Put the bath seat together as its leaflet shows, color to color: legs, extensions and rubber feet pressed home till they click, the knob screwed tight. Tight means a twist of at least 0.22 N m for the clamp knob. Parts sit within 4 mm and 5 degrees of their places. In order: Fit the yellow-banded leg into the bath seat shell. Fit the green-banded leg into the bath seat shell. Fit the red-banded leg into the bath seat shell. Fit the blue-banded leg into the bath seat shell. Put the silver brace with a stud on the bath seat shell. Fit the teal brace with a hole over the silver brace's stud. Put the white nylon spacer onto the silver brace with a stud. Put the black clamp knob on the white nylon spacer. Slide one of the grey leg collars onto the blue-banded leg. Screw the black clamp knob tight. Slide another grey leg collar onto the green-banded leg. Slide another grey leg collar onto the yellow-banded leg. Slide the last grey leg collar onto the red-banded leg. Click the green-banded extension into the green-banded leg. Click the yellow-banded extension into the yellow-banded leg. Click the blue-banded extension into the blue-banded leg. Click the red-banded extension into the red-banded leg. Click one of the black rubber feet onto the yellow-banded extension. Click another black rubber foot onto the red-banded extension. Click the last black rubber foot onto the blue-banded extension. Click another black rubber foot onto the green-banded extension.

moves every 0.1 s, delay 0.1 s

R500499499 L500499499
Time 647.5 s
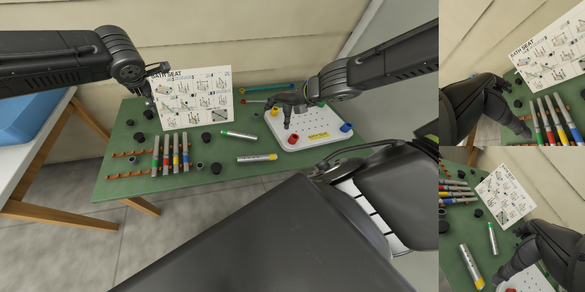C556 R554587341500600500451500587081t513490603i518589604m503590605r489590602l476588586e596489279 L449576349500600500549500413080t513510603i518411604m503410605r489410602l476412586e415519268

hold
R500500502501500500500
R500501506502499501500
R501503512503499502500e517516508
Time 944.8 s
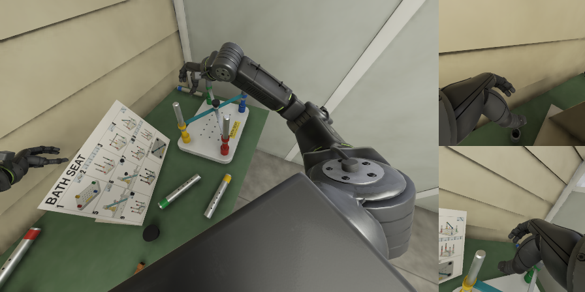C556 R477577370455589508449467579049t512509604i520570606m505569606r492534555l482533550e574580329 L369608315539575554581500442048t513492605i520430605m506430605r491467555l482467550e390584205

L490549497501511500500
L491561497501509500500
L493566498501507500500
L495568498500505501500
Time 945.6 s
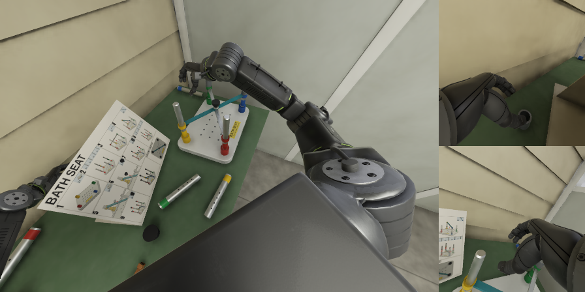C556 R477577370455589508449467579049t512509604i520570606m505569605r492534555l482533550e574580329 L365642314547574548571500430048t513491605i520430605m506430605r491467555l482467550e398596214

L501514499
hold
hold
L501500500
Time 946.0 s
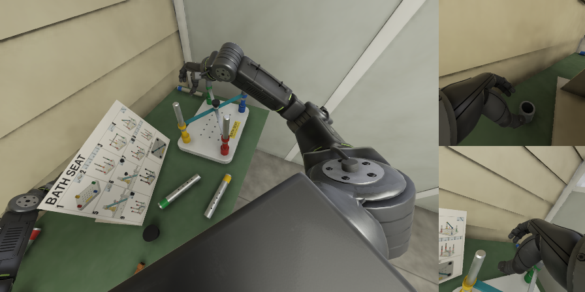C556 R477577370455589508449467579049t512509604i520570606m505569606r492534555l482533550e574580329 L365647314547574548571501430048t512491605i520430605m506430605r491467555l482467550e399598215

hold
L502500500
L506505502
L511512505
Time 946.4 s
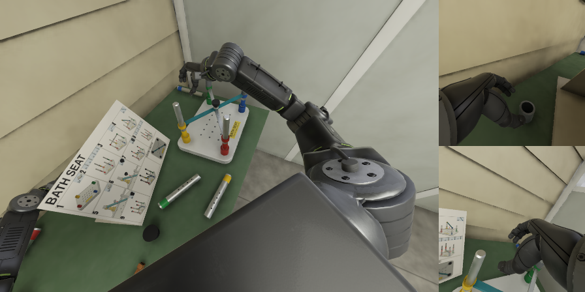C556 R477577370455589508449467579049t512509604i520570606m505569605r492534555l482533550e574580329 L365648314547574548571501430048t512491605i520430605m506430605r491467555l482467550e399598215

L515517508499500499500
L515519510
L513517510
L510513508
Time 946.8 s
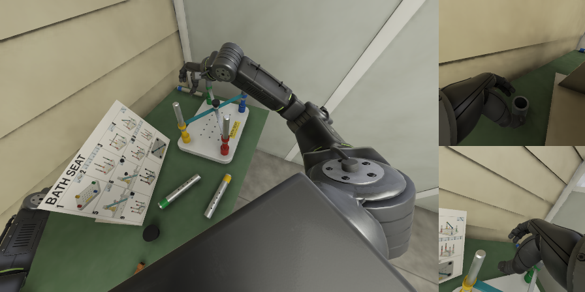C556 R477577370455589508449467579049t512509604i520570606m505569605r492534555l482533550e574580329 L369653317547574547571499430048t512491605i520430605m506430605r491467555l482467550e402601218

L507508505
hold
hold
hold
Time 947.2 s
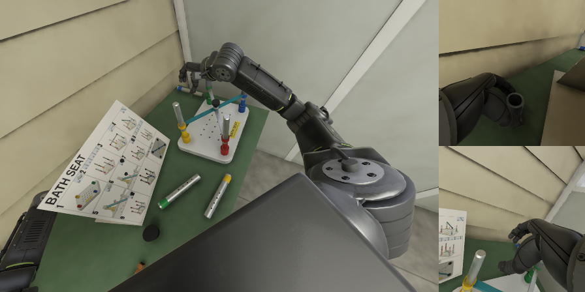C556 R477577370455589508449467579049t512509604i520570606m505569606r492534555l482533550e574580329 L371656319547574547571499430048t512491605i520430605m506430605r491467555l482467550e403602220

Lt500497500i500503500m500503500
Lt500495500i500505500m500505500
Li500505500
Lt500496500i500505500m500505500
Lt500496500i500505500m500505500
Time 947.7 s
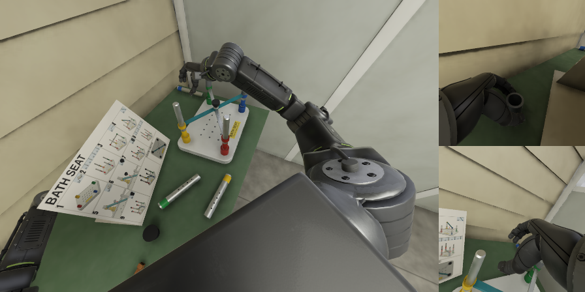C556 R477577370455589508449467579049t512509604i520570606m505569606r492534555l482533550e574580329 L371656319547574547571499430038t512486605i520436605m506436605r491467555l482467550e403602220

Lt500496500i500505500m500505500
Lt500496500i500504500m500505500
Lt500495500i500504500m500505500
Lt500501500i500505500m500499500
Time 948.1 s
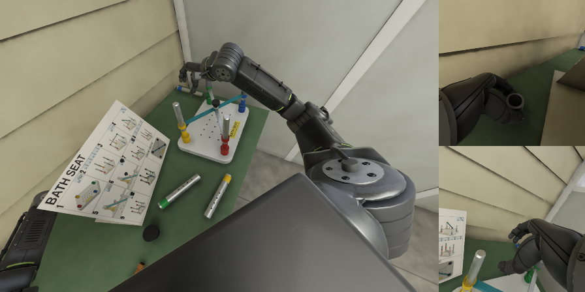C556 R477577370455589508449467579049t512509604i520570606m505569606r492534555l482533550e574580329 L371656319547574547571499430030t512484605i520441605m506440605r491467555l482467550e403602220

Lt500498500i500501500m500501500
Lt501490498i500502499m500504498r500499499l501500499
Lt501482496i499505499m499508498r500500498l501500498
Lt502480495i499508498m499509497r500500497
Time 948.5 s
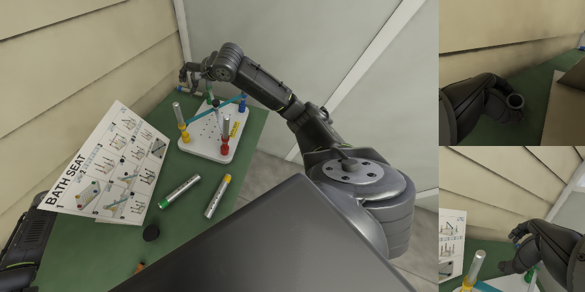C556 R477577370455589508449467579049t512509604i520570606m505569605r492534555l482533550e574580329 L371656319547574547571499430029t513482605i520441605m505441605r491466554l482467549e403602220

L501496499l500500498
L501493499i499510498m500510497r500500498l500500498
L501490499r500500498
L501487499r500500498l501500498
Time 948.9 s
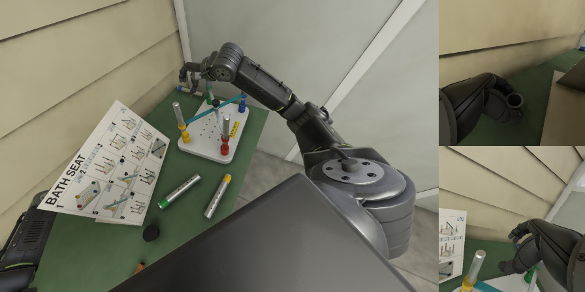C556 R477577370455589508449467579049t512509604i520570606m505569606r492534555l482533550e574580329 L371654319547574547571499430027t513481604i520442605m505441605r492467551l482467547e402601219

L500481499
L500475499t500481495r500500498l500499498
L500472500
L501472499e490488491
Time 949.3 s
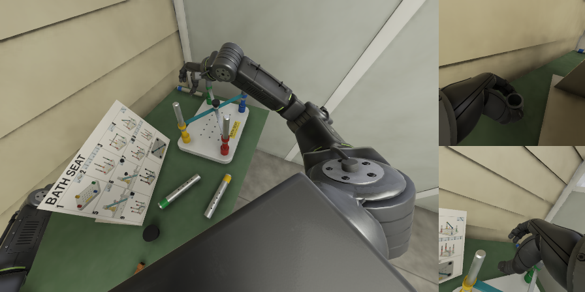C556 R477577370454589508449467579049t512509604i520570606m505569605r492534555l482533550e574580329 L370648319547574547571499430027t513481604i520442605m505441605r492467549l482466545e400599217

L501480500r500499499l500499498e493490494
hold
hold
hold
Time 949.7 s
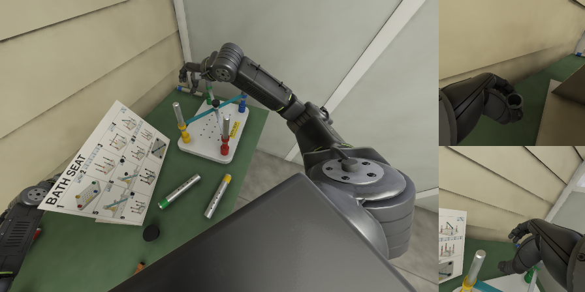C556 R477577370454589508449467579049t512509604i520570606m505569605r492534555l482533550e574580329 L371644319547574547571499430027t512481604i520442605m505441605r492466548l482465543e398597215

Lr500499499
hold
R502500500 L501496499
R512502502501500498500 L501485499
R524506504502501496500 L501471499
R539510507504501494500 L501452499
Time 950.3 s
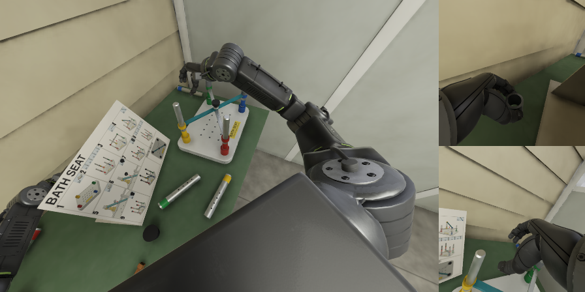C556 R478578371455589508449467579049t512509604i520570606m505569606r492534555l482533550e577580329 L371642319547574547571499430027t512481604i520442605m505441605r492465547l482465543e397595214

R549514509504501493500 L501438499
R549513510504501493500 L501428499r500499499
R542512508503500494500 L501425499
R528507505 L501424499
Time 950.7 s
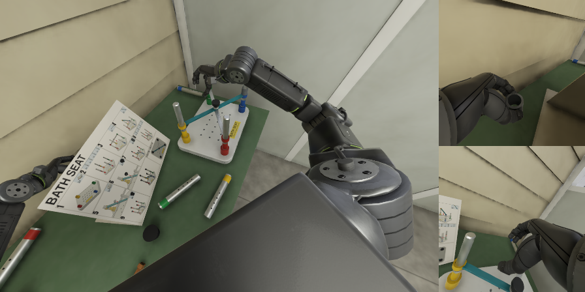C556 R494582374462592513447467578049t512509604i520570606m505569605r492534555l482533550e588577324 L371621319547574547571499430027t512481604i520442605m505441605r492464547l482465543e392588211

R515504502501500498500 L500426499
L500436499
L501449499
L501467499
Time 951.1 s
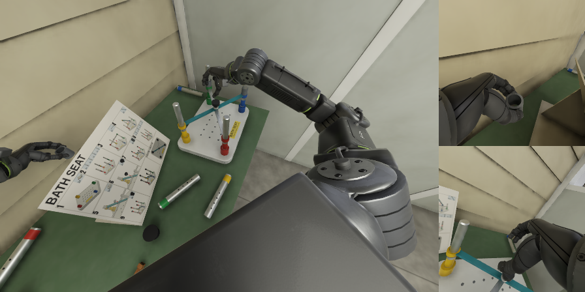C556 R497583375464592513446468578049t512509604i520570606m505569606r492534555l482533550e592575322 L370600319547574547571499430027t512481604i520442605m505441605r492464547l482465543e388581210

hold
L501492499501500500500
hold
hold
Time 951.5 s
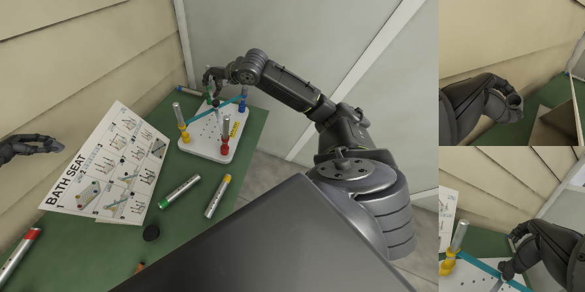C556 R497583375464592513446468578049t512509604i520570606m505569606r492534555l482533550e592575322 L371596319547574547571499430027t512481604i520442605m505441605r492464547l482465543e388580210

hold
hold
L503498503
L509495512500502500500e499497513
L520490526499505501500e499495527
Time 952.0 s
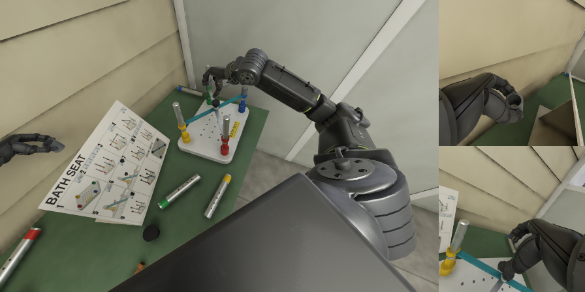C556 R497583375464592513446468578049t512509604i520570606m505569605r492534555l482533550e592575323 L371595320547574548571500430027t512481604i520442605m505441605r492464547l482465543e388580211

L535482542499509501500e501494543
L551472557499513501500e503488560
L569458570499517501500e508480575
L587443577500522502500e514467587
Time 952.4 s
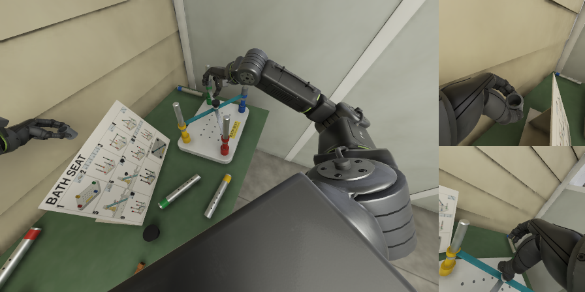C556 R497583375464592513446468578049t512509604i520570606m505569605r492534555l482533550e592575322 L384589335552575541562499422027t512481604i520442605m505441605r492464547l482465543e388577227

L605429579500526502500e523452595
L620416574500529503500e534438596
L631408563500529503500e545427592
Re498501501 L635406548500528503500e554421580
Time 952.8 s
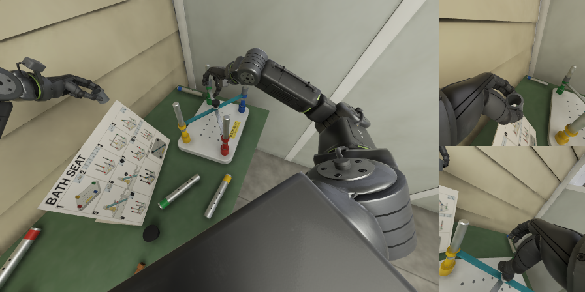C556 R497583375464592513447468578049t512509604i520570606m505569606r492534555l482533550e592575322 L418566358560576524538499407027t512481604i520442605m505441605r492464547l482465543e397561255

L630412532500526503500e559424564
L615424517500521503500e557433548
L591441506501516502500t502482495i498510497e547447532
L561461501501510501500
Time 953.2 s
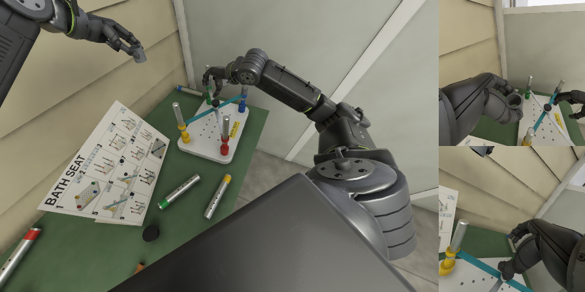C556 R497583375464592513447468578049t512509604i520570606m505569605r492534555l482533550e591575322 L454542366562578508514499401027t512481604i520442605m505441605r492464547l482465543e413539272

L533479498
L513490498
hold
hold
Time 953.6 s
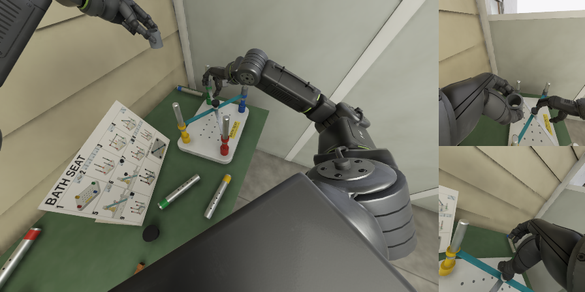C556 R497583375464592513446468578049t512509604i520570606m505569605r492534555l482533550e591575322 L463537366562578506509500400027t513482604i519443605m505441605r492464547l482465543e417535274

Lt500487497i499506498m500506498
hold
hold
hold
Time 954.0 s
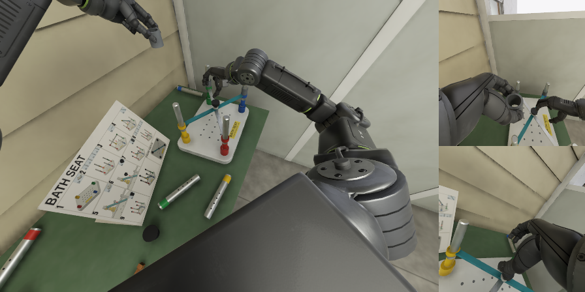C556 R497583375464592513447468578049t512509604i520570606m505569606r492534555l482533550e591575322 L463537366562578506509500400028t513482604i519443605m505441605r492464547l482465543e417535274

hold
L499499497
hold
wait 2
L499502498
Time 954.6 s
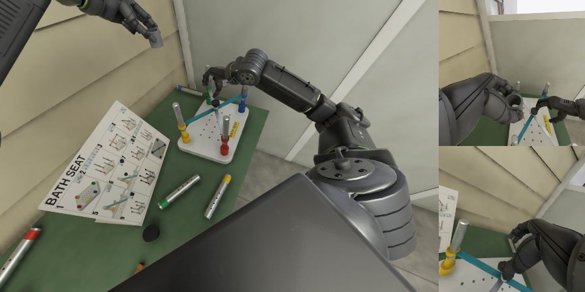C556 R497583375464592513447468578049t512509604i520570606m505569605r492534555l482533550e591575322 L463537366562578506509500400028t513482604i519443605m505441605r492464547l482465543e417535274

L499513498
L499527498
L500546499
L500561499
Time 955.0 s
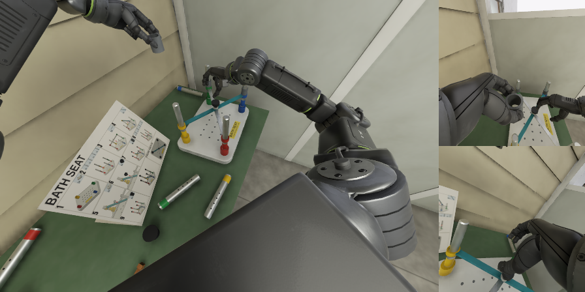C556 R497583375464592513447468578049t512509604i520570606m505569605r492534555l482533550e591575322 L463543366562578506509500400028t513482604i519443605m505441605r492464547l482465543e415539274

L500570499e488539495
L500574498e490539495
L500574497
L500572497
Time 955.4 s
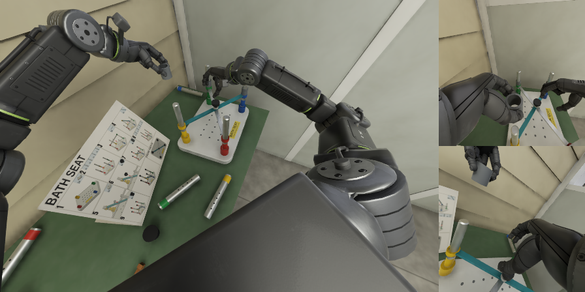C556 R497584375464592513447468578049t512509604i520570606m505569605r492534555l482533550e591575322 L463569366562578506509500400028t513482604i519443605m505441605r492464547l482465543e411551272

L500563497
L500550498
L500532498
hold
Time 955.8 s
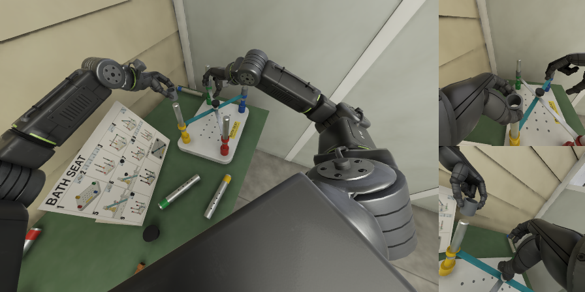C556 R497584375464592513447468578049t512509604i520570606m505569605r492534555l482533550e592575322 L463583366562578506509500400028t513482604i519443605m505441605r492464547l482465543e411561270

hold
hold
hold
Lt499486497
L500499499500501501500
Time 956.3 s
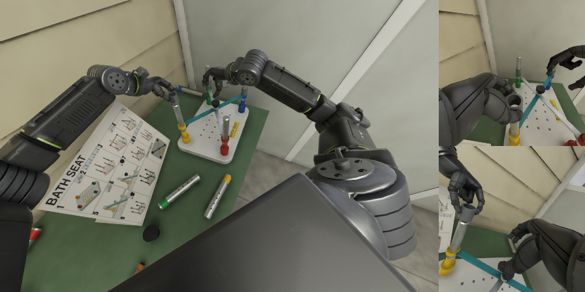C556 R497584375464592513447468578049t512509604i520570606m505569606r492534555l482533550e591575322 L463585366562578506509500400028t512482604i519443605m505441605r492464547l482465543e411562270

L500501499500502502500
L500503499500503503500
L500506499500502503500
L500508499
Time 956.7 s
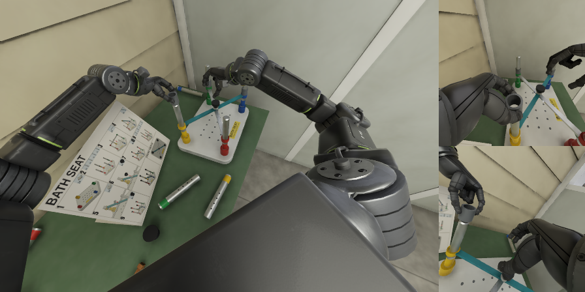C556 R497584375464592513447468578049t512509604i520570606m505569605r492534555l482533550e591575322 L463586366560580504507500400028t511482604i519443605m505441605r492464547l482465543e411562271

L500510499
L500510498
L500508498
hold
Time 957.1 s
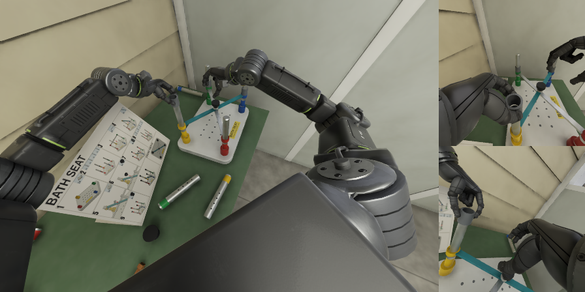C556 R497584375464592513447468578049t512509604i520570606m505569605r492534555l482533550e591575322 L463589366559580504507500400028t511482604i519443605m505441605r492464547l482465543e412563271

Lt502487498
hold
hold
L499509499
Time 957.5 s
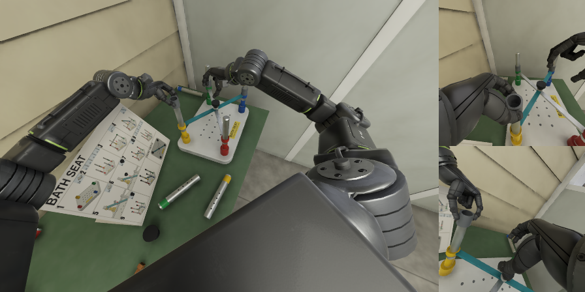C556 R497584375464592513447468578049t512509604i520570606m505569605r492534555l482533550e591575322 L463590366559580504507500400028t512482605i519443605m505441605r492464547l482465543e412564271

L499520499
L499530499e503513499
L500535498
L500538498
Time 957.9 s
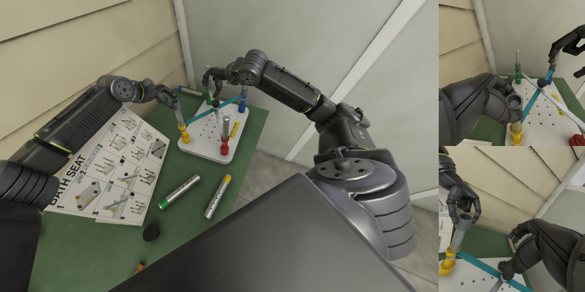C556 R497584375464592513447468578049t512509604i520570606m505569605r492534555l482533550e591575322 L463596366559580504506500400028t512482605i519443605m505441605r492464547l482465543e412567270

L500539498
L500538498
L500536498
L500530498
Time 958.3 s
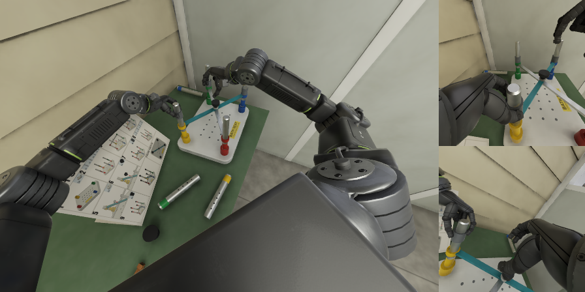C556 R497583375464592513447468578049t512509604i520570606m505569606r492534555l482533550e591575322 L463607366559580504506500400028t512482605i519443605m505441605r492464547l482465543e414573269

L500522499
L499516499
L500512498
hold
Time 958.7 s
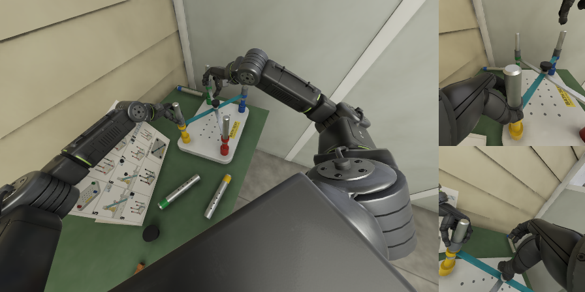C556 R497583375464592513447468578049t512509604i520570606m505569606r492534555l482533550e591575322 L463615366559580504506500400028t512482605i519443605m505441605r492464547l482465543e416576269

hold
hold
Lt500486497
hold
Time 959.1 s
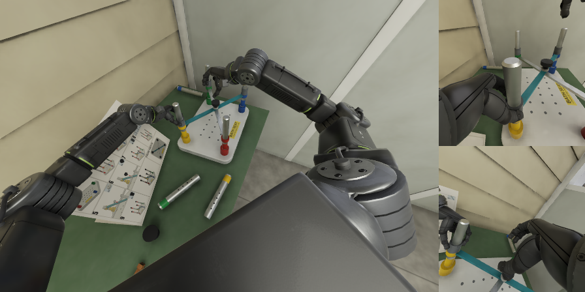C556 R497583375464592513447468578049t512509604i520570606m505569605r492534555l482533550e591575322 L463616366559580504507500400028t512482605i519443605m505441605r492464547l482465543e416577269

L499499499
hold
hold
Lt501489498i500504499m500505499
Lt500496500i500502500m500502500
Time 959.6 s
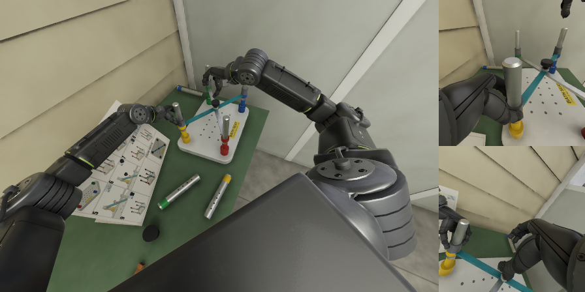C556 R497583375464592513447468578049t512509604i520570606m505569606r492534555l482533550e591575322 L463616366559580504507500400028t512482605i519443605m505441605r492464547l482465543e416577269

Lt500501500i500499500m500499500
Lt500501500
Lt500502500i500498500m500498500
Lt500502500i500498500m500498500
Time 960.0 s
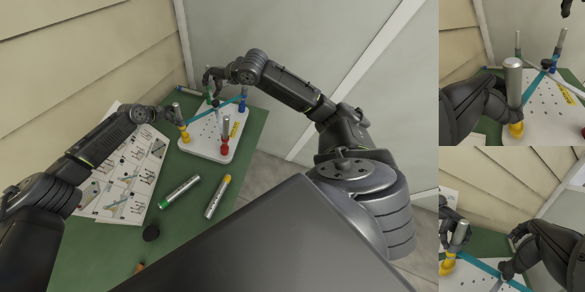C556 R497583375464592513447468578049t512509604i520570606m505569605r492534555l482533550e591575322 L463616366559580504507500400032t512485605i519441605m505439605r492464547l482465543e416577269

Lt500505500i500495500m500495500r500500501l500500501
Lt500507499i500491500m500492499r500501503l500501503
Lt501505499m500493499r500503504
Lm500496500r500501505l501502504
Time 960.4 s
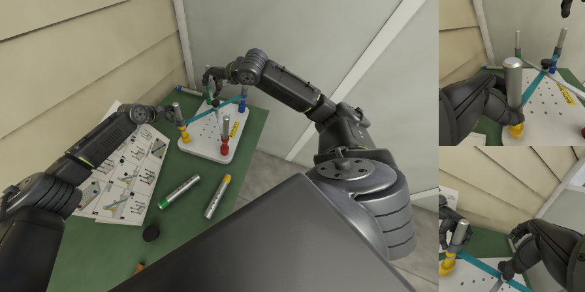C556 R497583375464592513447468578049t512509604i520570606m505569606r492534555l482533550e591575322 L463616366559580504507500400043t512490605i519434605m505433605r492465549l482466544e416577269

Li500498500r500501503l500500503
Lr500500502
L499499498r500500502l500500501
L491499498l500500501
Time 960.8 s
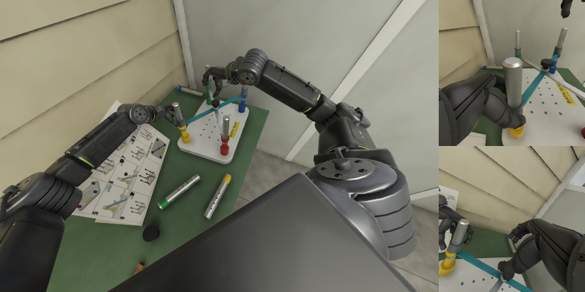C556 R497583375464592513447468578049t512509604i520570606m505569606r492534555l482533550e591575322 L463616366559580504507500400047t513491604i520431605m505431605r492466553l482466548e416577269

L480499497i500499500r500500503l501501502
L468497496r500500502
L462494495
L464488496
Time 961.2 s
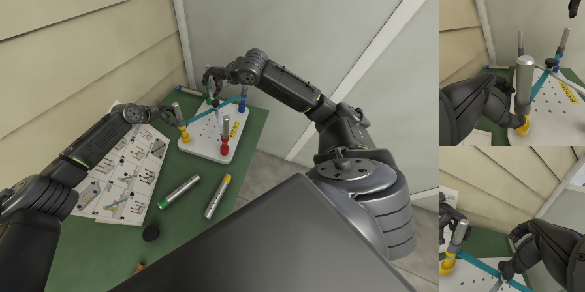C556 R497583375464592513447468578049t512509604i520570606m505569605r492534555l482533550e591575322 L455616366559580504507500400048t513491604i520430605m505431605r492466555l482467550e414577267

L471483496e489490496
L482485497
hold
L496495498
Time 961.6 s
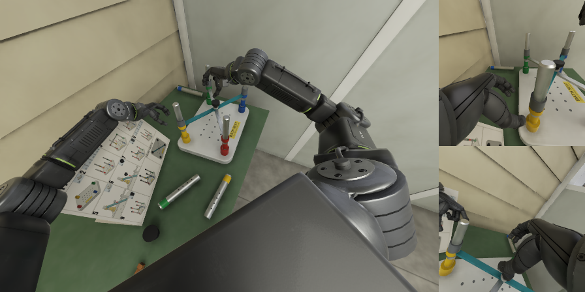C556 R497583375464592513447468578049t512509604i520570606m505569605r492534555l482533550e592575322 L448612365559580504507500400048t513491604i520430605m505431605r492466555l482467550e410574266

hold
hold
hold
hold
B495499504
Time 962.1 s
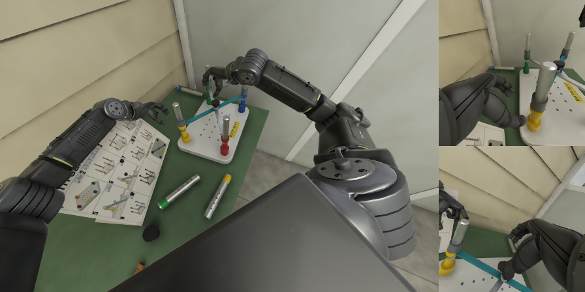C556 R497583375464592513447468578049t512509604i520570606m505569606r492534555l482533550e591575322 L447611365559580504507500400048t513491604i520430605m505431605r492466555l482467550e410574266

B487498513
B476496523
B466495533
B456493542
